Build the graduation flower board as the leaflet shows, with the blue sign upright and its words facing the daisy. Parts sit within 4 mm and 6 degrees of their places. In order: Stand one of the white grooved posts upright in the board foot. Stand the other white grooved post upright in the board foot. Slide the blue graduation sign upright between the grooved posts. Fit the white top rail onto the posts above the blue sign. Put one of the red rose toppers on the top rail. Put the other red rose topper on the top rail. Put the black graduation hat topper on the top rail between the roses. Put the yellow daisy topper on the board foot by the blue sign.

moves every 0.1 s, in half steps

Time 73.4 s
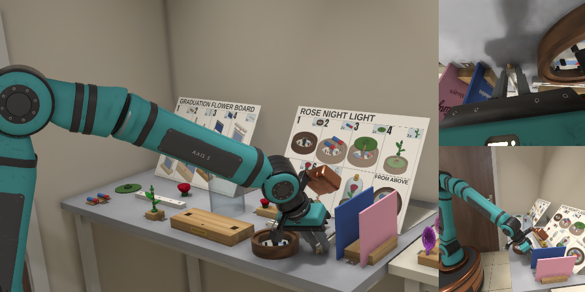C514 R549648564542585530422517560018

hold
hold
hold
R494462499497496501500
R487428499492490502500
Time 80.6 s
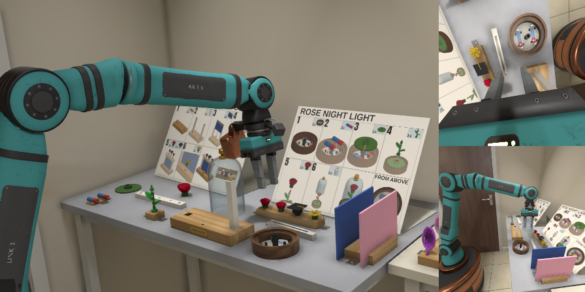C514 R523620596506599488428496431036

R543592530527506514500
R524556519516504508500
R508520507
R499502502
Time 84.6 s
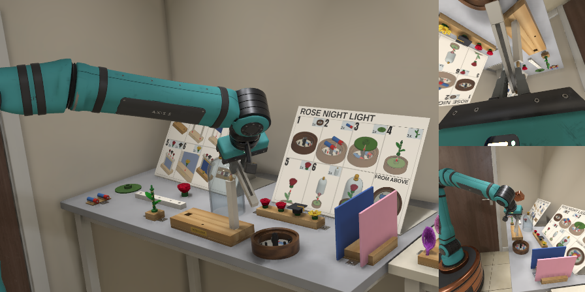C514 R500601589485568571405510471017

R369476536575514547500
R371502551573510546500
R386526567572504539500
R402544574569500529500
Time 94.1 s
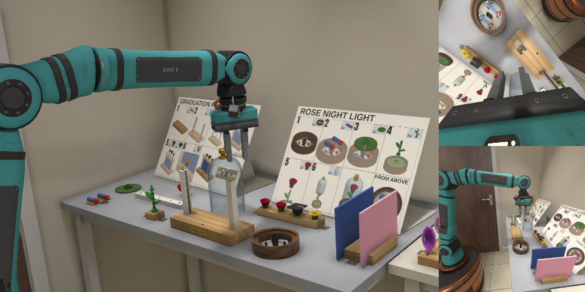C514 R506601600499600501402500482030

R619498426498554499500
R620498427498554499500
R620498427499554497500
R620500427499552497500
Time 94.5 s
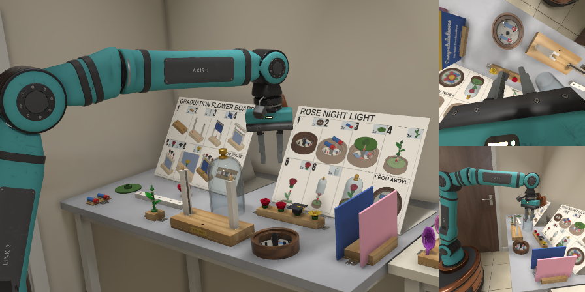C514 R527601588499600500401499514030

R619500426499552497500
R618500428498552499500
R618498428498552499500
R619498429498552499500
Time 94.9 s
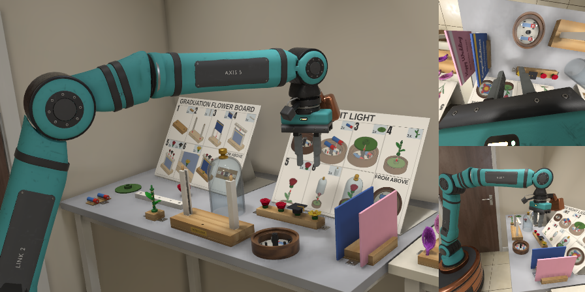C514 R548601576500600500410499544030

R618498428500552500500
R611498431500550500500
R578498451499536497500
hold
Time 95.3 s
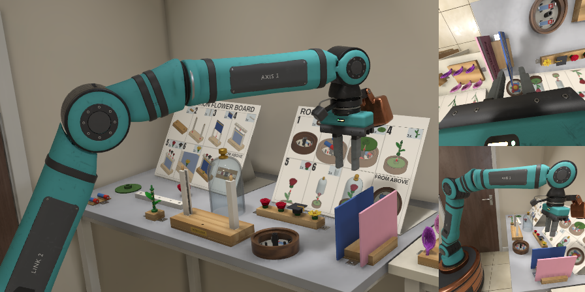C514 R567601564499600501426499568030

hold
hold
R497498501500500500500
hold
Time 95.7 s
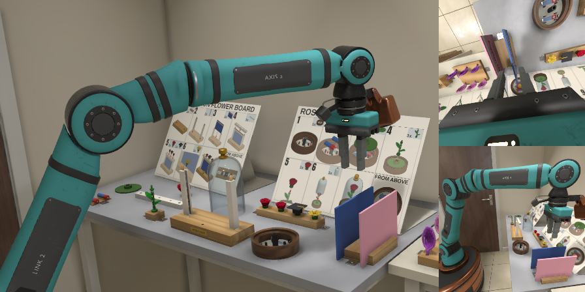C514 R568601563500600500428500569030

hold
R498540499500498500500
R500580500
R500608500500496500500
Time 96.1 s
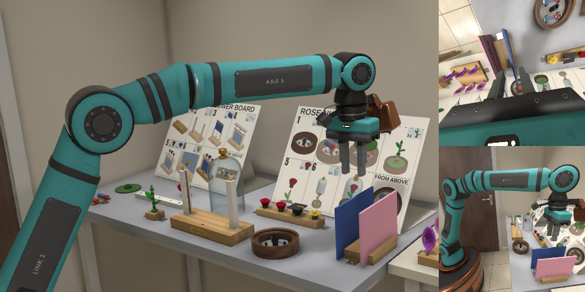C514 R569607563500600500428500569030

R500604500
R498586499
R498566499
R498540499
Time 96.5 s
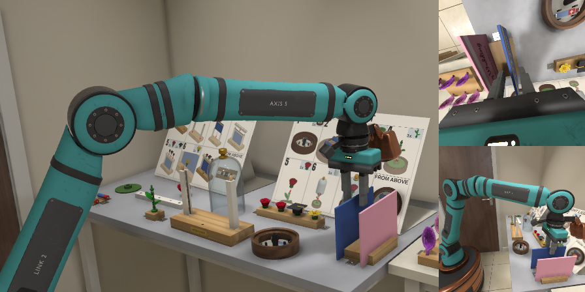C514 R569623563500600500427500568030

hold
hold
R497496501500500500470
hold
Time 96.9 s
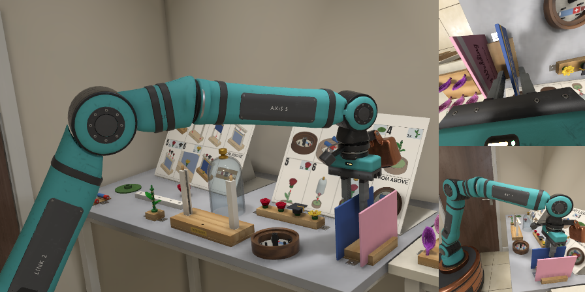C514 R569626563500600500427500568030

hold
hold
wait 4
R495496501
hold
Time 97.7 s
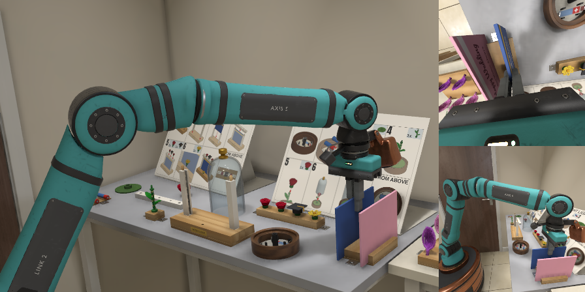C514 R569626563500600500427500568004

hold
hold
hold
R497474501
R497450501
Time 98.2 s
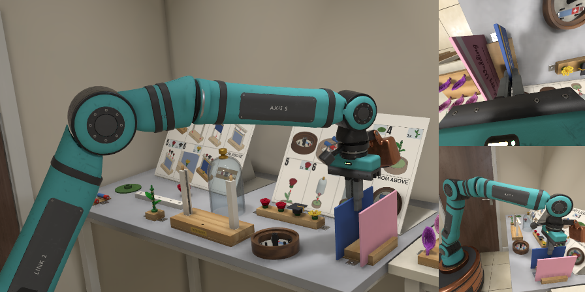C514 R569625564499600500427499568004

R488428504500496500500
R475422511500490500500
R446426528500474500500
R415430545500460500500
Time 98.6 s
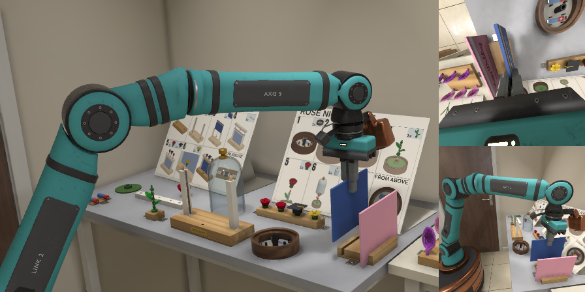C514 R565613565499600500423499564004

R393434557500450500500
R385434560499448502500
R385438560499448502500
R385440560501446503500
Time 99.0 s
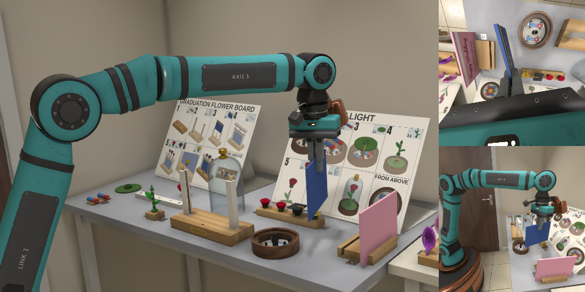C514 R547602575500600499407500538004

R383440558501444503500
R383440558501442503500
R382440560502442501500
R382442560502440501500
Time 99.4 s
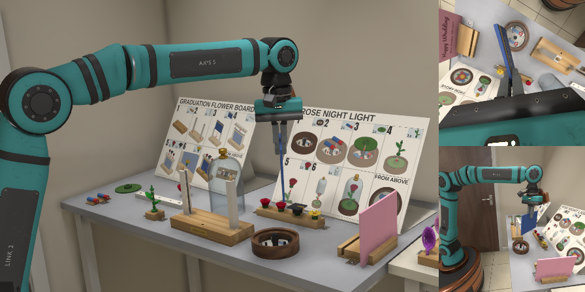C514 R527593585499600499400499504004

R381444559502440501500
R379446558500438500500
R379448558500438500500
R379450558502436501500
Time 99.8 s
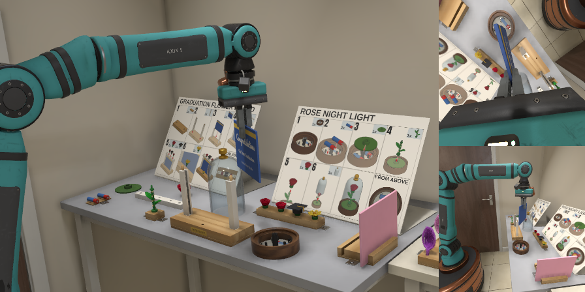C514 R507584595500600499405500468004

R378458560502436501500
R381470559502438501500
R400498550502448501500
R426520537502462501500
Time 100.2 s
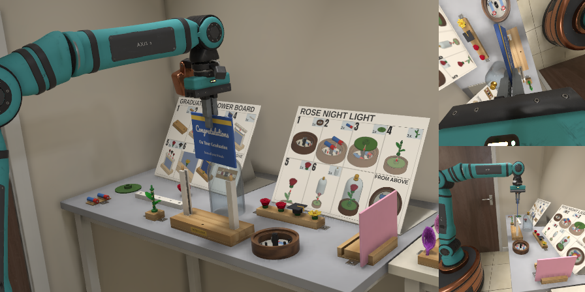C514 R487579605501600499423500436004

R457524521502478501500
R480516509
hold
hold
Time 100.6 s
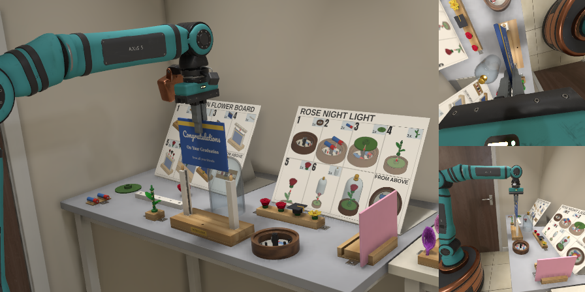C514 R482582608500600500430500429004

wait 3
R499498497
hold
hold
R501500498
R501504498498500499500
R501508498
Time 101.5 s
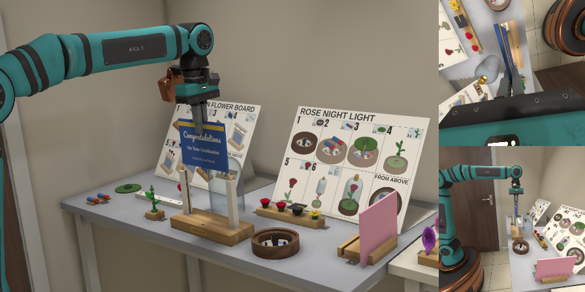C514 R482583608500600500429500429004

R498512499
R498514499
R498516499
R498514499
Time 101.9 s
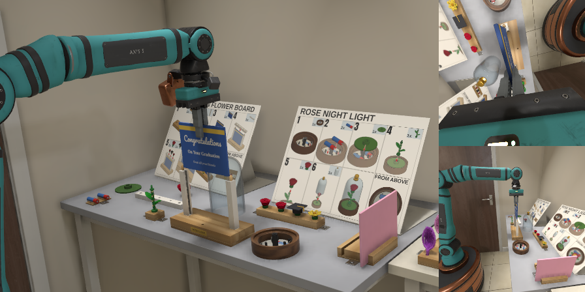C514 R482585608500600499429500429004

R498514499
R499514497
R499514497
R499510497
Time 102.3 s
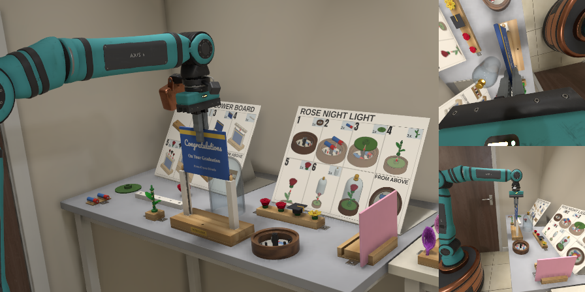C514 R483588608500600499429500429004

R498504499
hold
hold
R498524499
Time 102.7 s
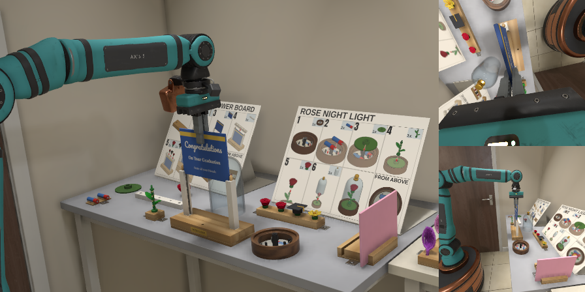C514 R482589608500600499429500429004

R498552499
R498574499
R498578499
R499578497
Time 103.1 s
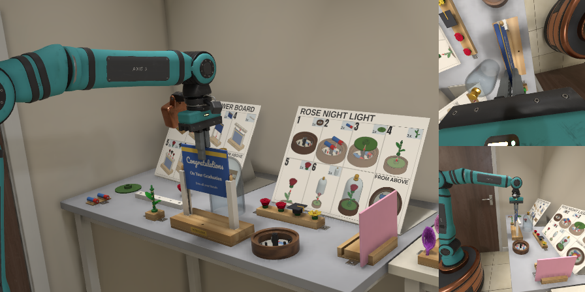C514 R482601608500600499429500429004

R499578497
R499578497
R498574499
R498560499
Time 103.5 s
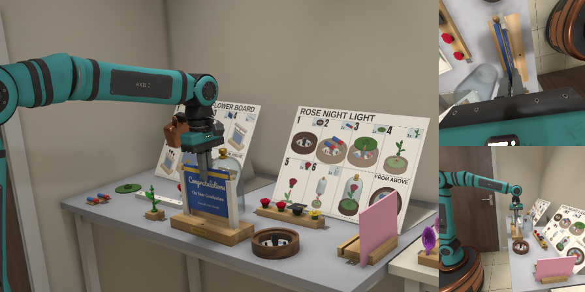C514 R483615608500600499429500429004

R498542499
R498522499
R498508499
hold
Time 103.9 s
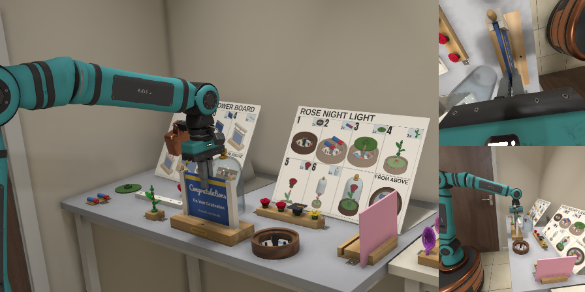C514 R483619608500600500429500429004

hold
R498500499500500500526
hold
hold
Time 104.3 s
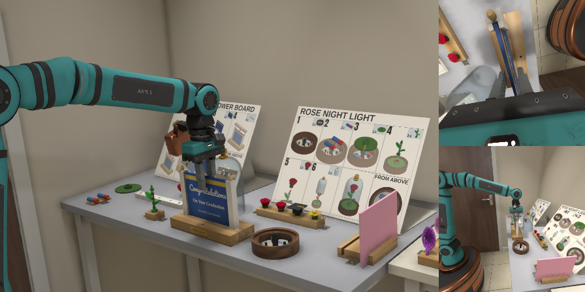C514 R483620608500600500429500429030

hold
R498482499
R498456499
R492434509500500500512
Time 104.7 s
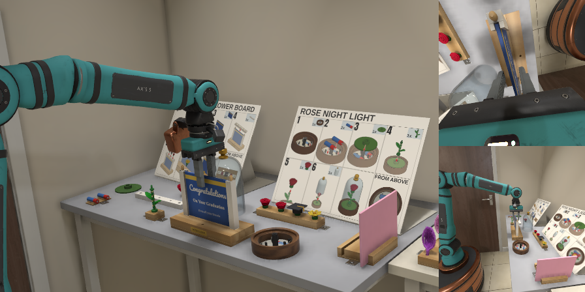C514 R482616608500600500429500429040

R480422530
R462430556
R446442582
R434462598
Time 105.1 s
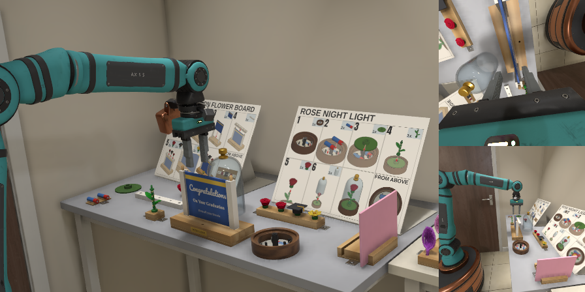C514 R476605618500600499429500429042

R429480607
R427500606
R426520605503498499500
R428538601
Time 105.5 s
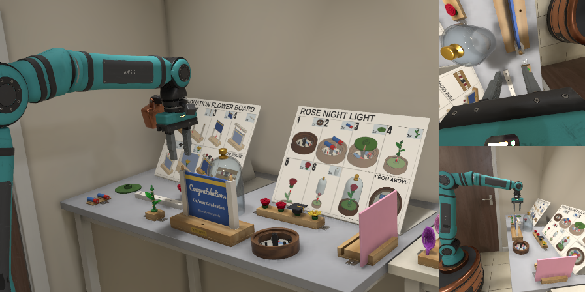C514 R464605636501600499430500429042

R432550599
R437560598
R440566597
R442572593502498501500
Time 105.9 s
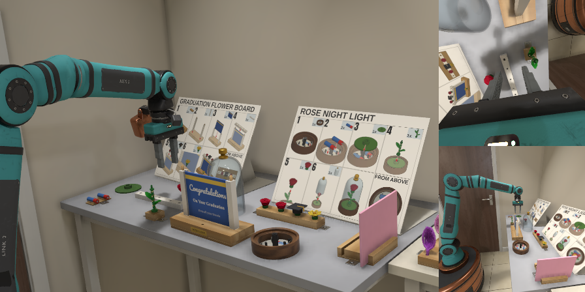C514 R453616654501600500430500429042

R445574593
R446576594502496501500
R447574592
R458562575
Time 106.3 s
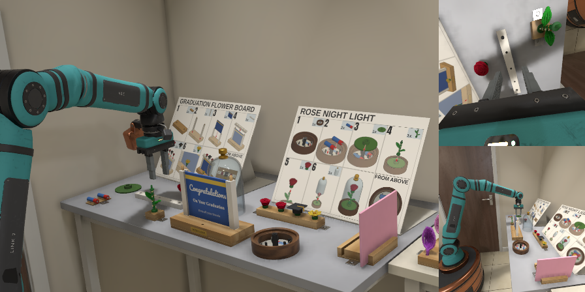C514 R443629670501600500431500427042

R473536545499498502500
hold
hold
R499496497502500501500
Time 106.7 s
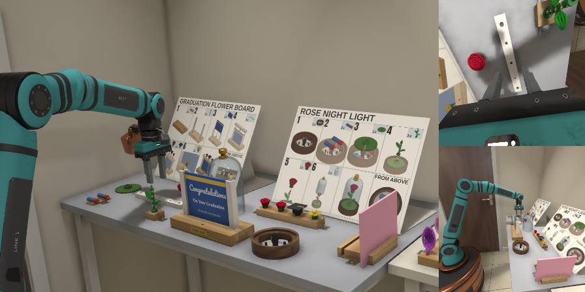C514 R441632674500600499432499427042

hold
R499504497
R499530497
R501560498
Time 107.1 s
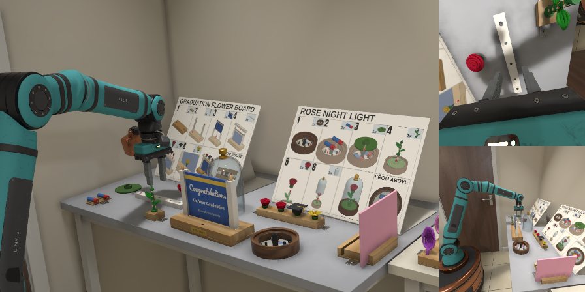C514 R441635674500600500432500427042

R501572498
R499568497
R499554497
R499544497
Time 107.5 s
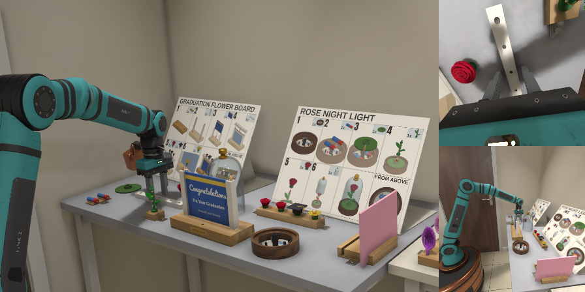C514 R441647674500600499432499427042

R499528497
hold
R499502497
R501498498501500498460
